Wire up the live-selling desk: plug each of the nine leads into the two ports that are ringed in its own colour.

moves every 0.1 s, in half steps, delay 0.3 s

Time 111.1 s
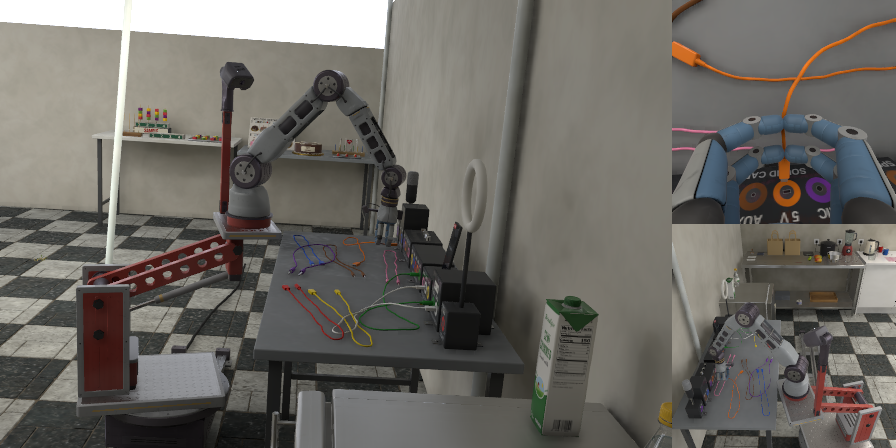C512 R553638827493600507498493600000t519493630i518506631m482508631r482492631e499504836

Ri500470472r500531473
Rt500520483i500469471m500469473r500531472
R506498500500498506500t500521483i500468470m500469472r500532471
R516498502501494513500t500521482m500468471r500532470
R523500501501494516500i500468469r500533470
R520500501t500522481i500467468m500467470r500533469
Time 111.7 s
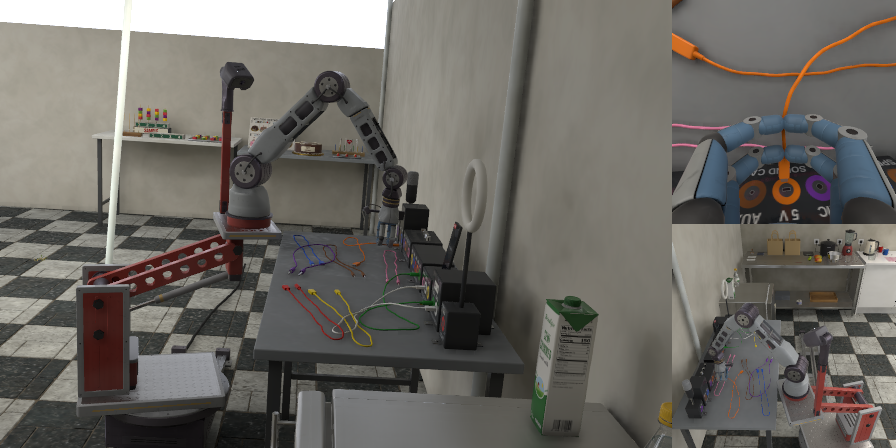C512 R554638827492599507498493600000t519493630i518506631m482508631r482492631e499504836

R514500500i500467467m500467469r500534468
R511500500t500522480i500466466m500466468r500534467
R511500500t500523480i500466465m500466467r500535466
R516500499t500523479i500465464m500466466r500535465
R520500501
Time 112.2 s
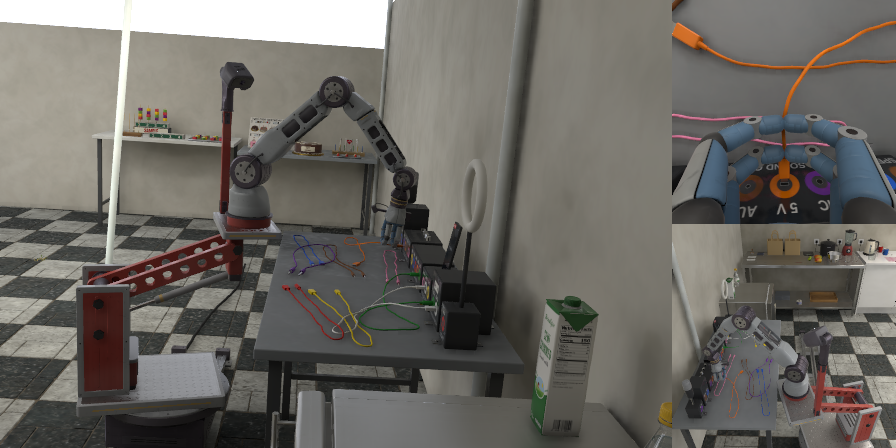C512 R558638827485599507496492600000t519494630i518507631m482508631r482492631e504508836

R525500501t500524478i500465463m500465464r500536464
R525498501i500464462r500536463
Rt500524477i500464461m500464463r500536462
R520500501500498497500m500464462
Rt499525477i500463460m500463461r500537461
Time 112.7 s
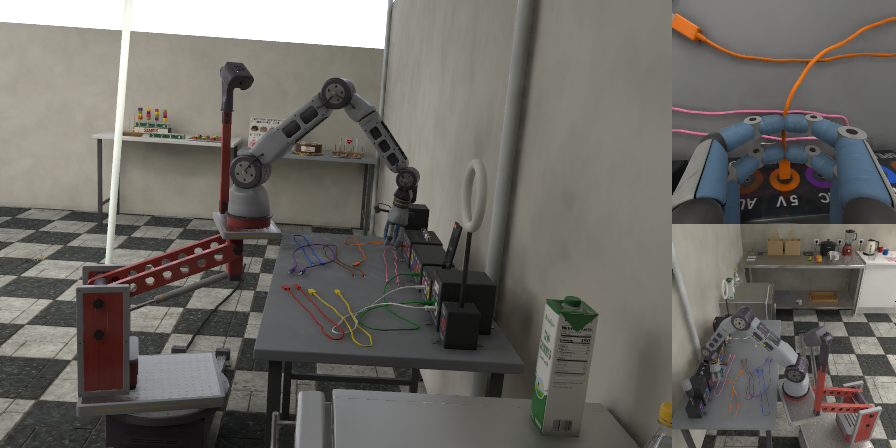C512 R560638827484598507496492600000t519494630i518507631m482508631r482492631e505510836

hold
hold
R510500499i500464460
R500500500
hold
R499500501
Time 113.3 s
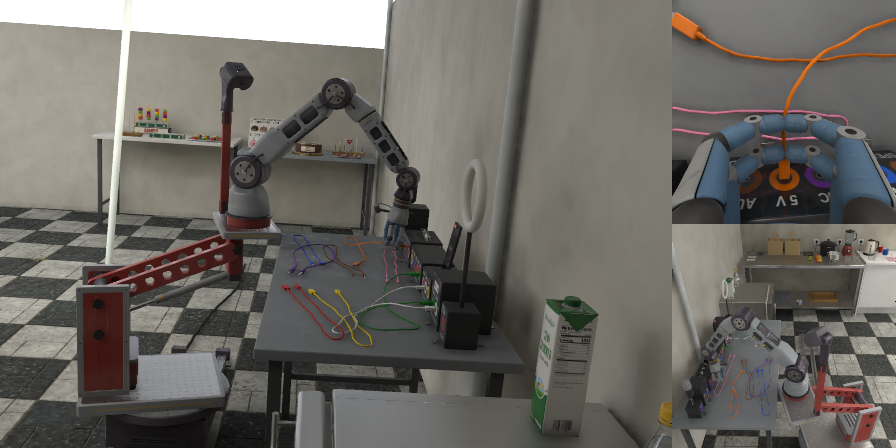C512 R560638827485599508495492600000t519494631i518506632m482508631r482492631e505509836

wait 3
R500500500t500522479i500467464m500466466r500534465
Rt500510490i500481482m500480483r500520483
R501502499t500493498i500504496m500502497r500498497
Rt499487500i500513499m500511499r500489499
R503500500t499486501i500516500m500513500r500487500
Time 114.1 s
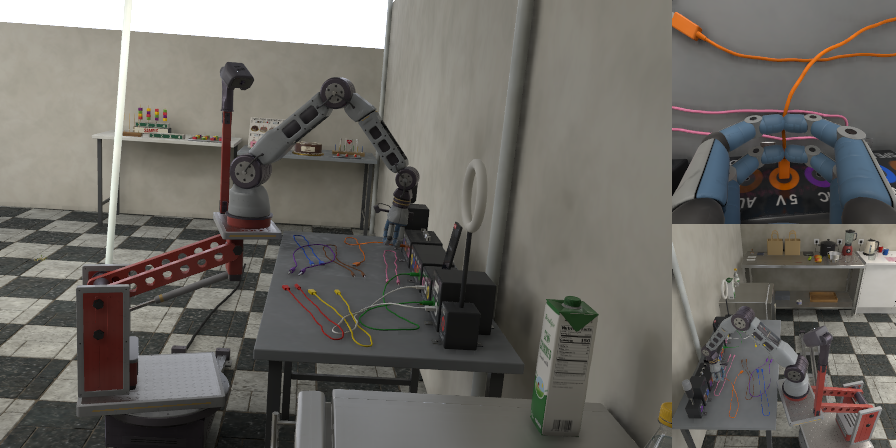C512 R560638827486599507495492600000t519494630i518506632m482508631r482492631e504509836

R500498500t500491502i500513502m500513502r500486501
R494494500t500497501i500505501m500505501r500494501
R487490501500502500500t500501500r500499500
R486484500500512500500i500499500m500499500r500502500
R489480500499524499500i500499500m500499500r500502500
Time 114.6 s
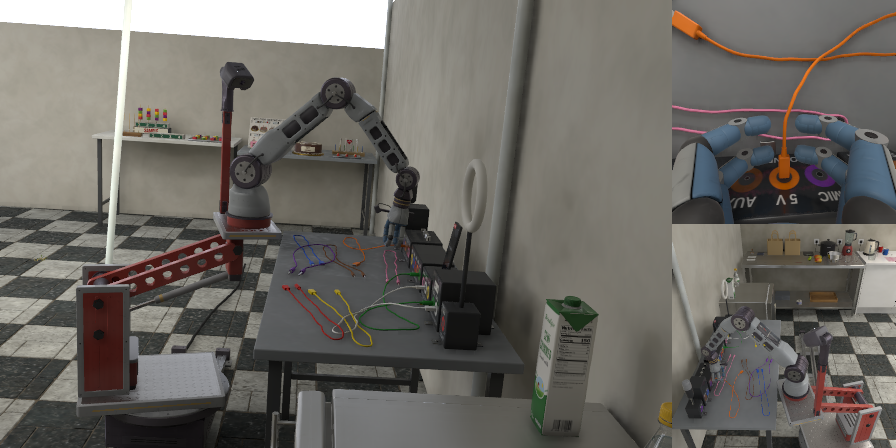C512 R560638827485599507495492600025t518480631i518520630m482521630r482479630e504509836

R489476500497540497500
R487474501497552497500
R483476494497564497500
R476482489497570497500
R469490482494574497500
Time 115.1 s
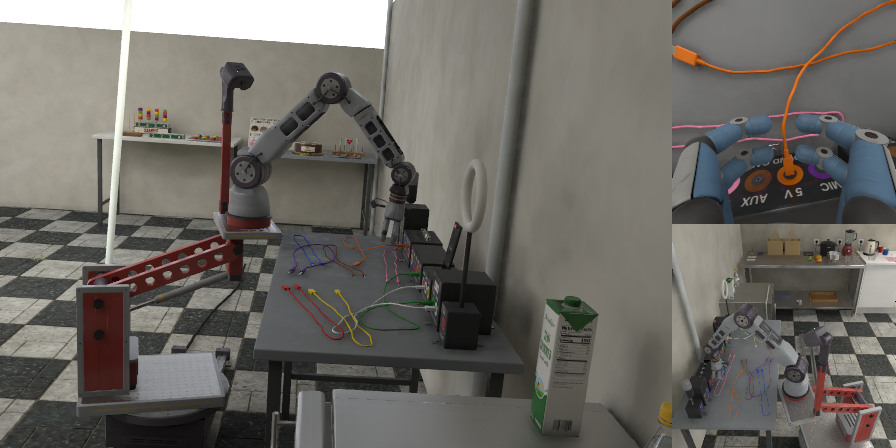C512 R557633827489599509520493598022t518481630i518519630m482519630r482481630e499504836

R465498475494574497500
R463504466493574498500
R461508462494572500500
R459512459494572500500
R459516459494574500500
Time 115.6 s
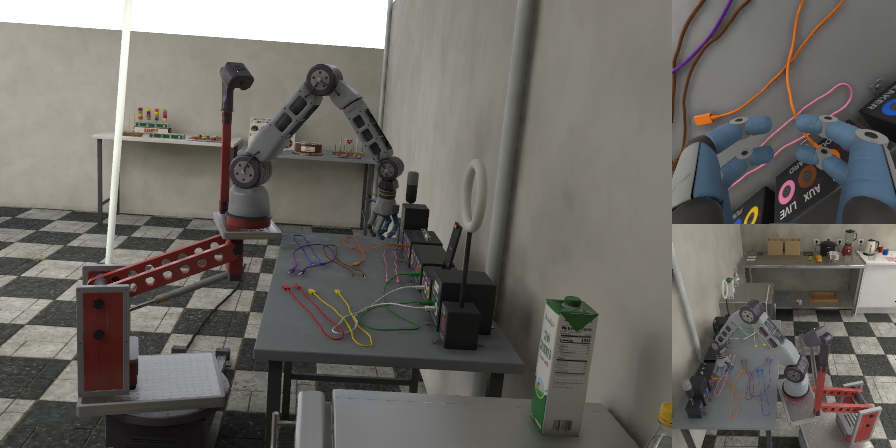C512 R548631821499600509578496562022t518481630i518519630m482519630r482481630e490498834

R461518462493574501500
R466524466494574503500
R471524472494572503500
R475526477496572504500
R481524480496568504500
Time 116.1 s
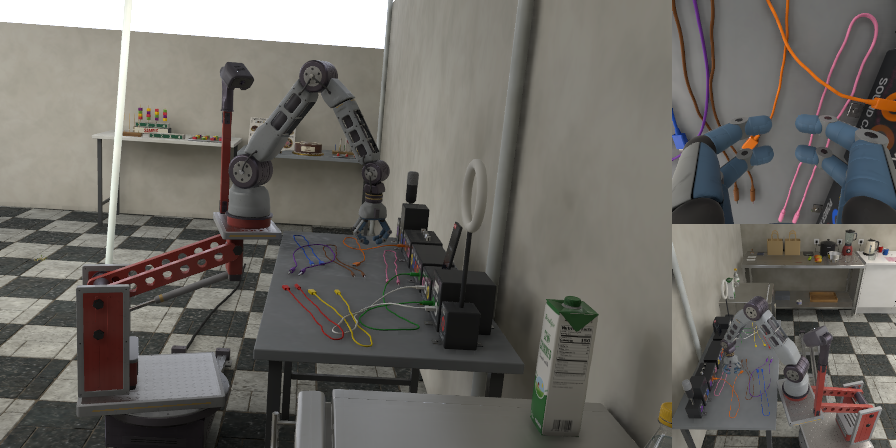C512 R540635812502600505599497510022t518481630i518519630m482519630r482481630e487496830

R485522484496562504500
R489518488497548503500
R492516491497534503500
R495510494499518501500
hold
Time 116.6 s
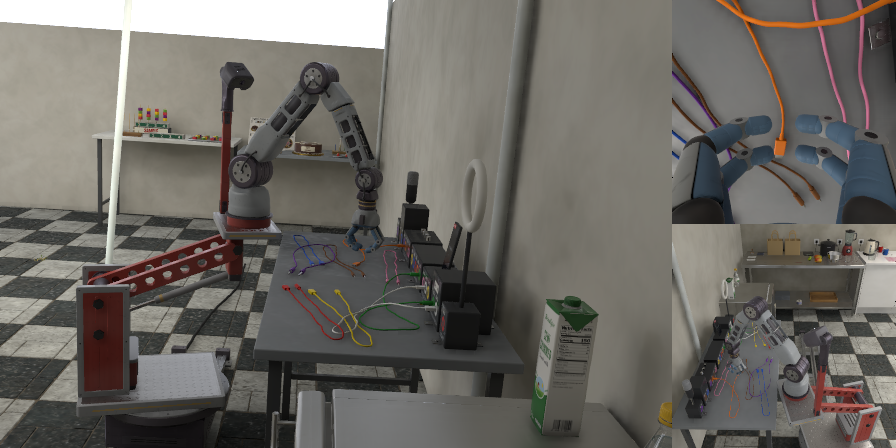C512 R535641807501600501590500456022t518481630i518519630m482519630r482481630e488498827

R500498500500502500500
hold
hold
hold
R493510487501500499500t500499500i500501500m500501500r500499500
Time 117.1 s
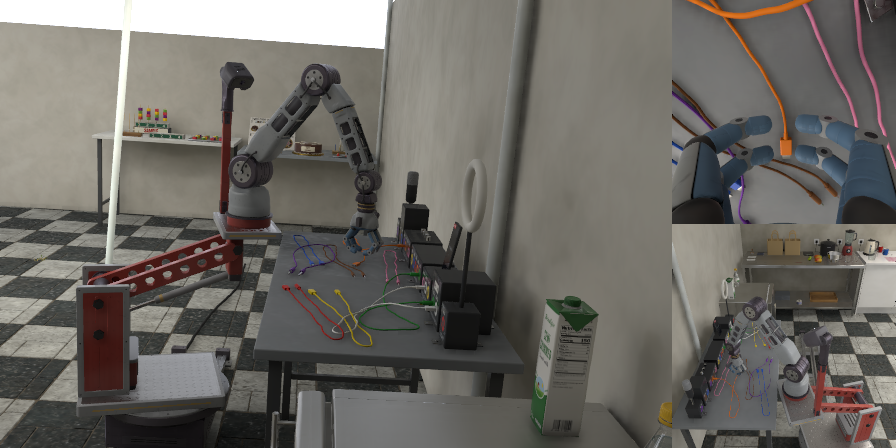C512 R534642806500600500586500449022t518481630i518519630m482519630r482481630e489499826

R488520476503500497500
R488530476504500496500
R492532486
R497532494503498500500
R499524499
R500514500
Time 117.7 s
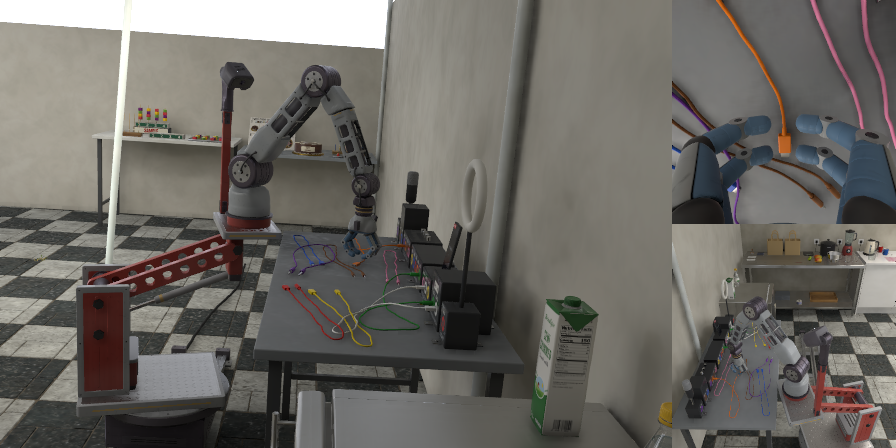C512 R533646802502600502586500449024t518480630i518520630m482520630r482480630e490502822

hold
hold
hold
Rt500504500i500497500m500497500r500503500
Rt500505500i500495500m500495500r500505500
